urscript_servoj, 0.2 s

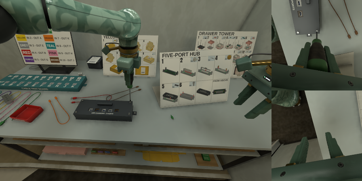R joints 125 71 -93 125 -117 129 -80, 377 -314 230, 0 0 -100, 100 -1 0, 39. L joints 130 9 -120 77 152 -91 156, 538 49 197, 1 1 -100, 96 -29 0, 29. Torso joints 284. Base. Camera 171 3 476, 74 4 -68, 5 -100 0
servoj([2.1761, 1.2416, -1.6154, 2.1790, -2.0502, 2.2524, -1.4022]) # right
rq_move(164) # right
servoj([2.2670, 0.1605, -2.0921, 1.3462, 2.6543, -1.5925, 2.7229]) # left
rq_move(188) # left
set_torso([0.284])
set_base([0.000, 0.000, 0.0000])

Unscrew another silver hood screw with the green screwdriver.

servoj([2.1753, 1.2433, -1.6158, 2.1799, -2.0505, 2.2515, -1.4024]) # right
servoj([2.1895, 0.1963, -1.9692, 1.3410, 2.5843, -1.6928, 2.3395]) # left
rq_move(211) # left
